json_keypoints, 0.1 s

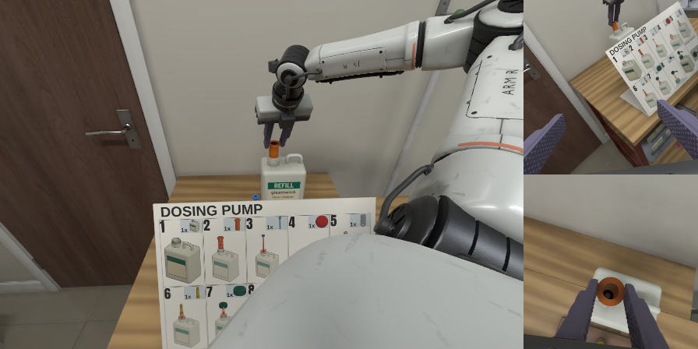R 411 -615 241, 34 -35 -87, -72 -70 0, 36. L 426 120 347, 12 -87 -48, -98 -3 -21, 128. Head -58 35. Camera 117 -75 560, 43 -69 -58, -85 -53 0
{"right": {"points": [370.5, -573.8, 346.0, 431.4, -595.8, 241.1, 390.8, -635.1, 240.9]}, "left": {"points": [410.8, 224.6, 404.6, 353.3, 118.2, 332.2, 498.1, 122.1, 362.8]}, "head": [-1.012, 0.615]}

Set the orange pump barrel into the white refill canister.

{"right": {"points": [370.6, -573.8, 323.0, 430.4, -596.8, 218.1, 391.9, -634.0, 218.0]}, "left": {"points": [410.6, 224.5, 404.6, 353.3, 118.0, 332.1, 498.0, 122.2, 362.7]}}
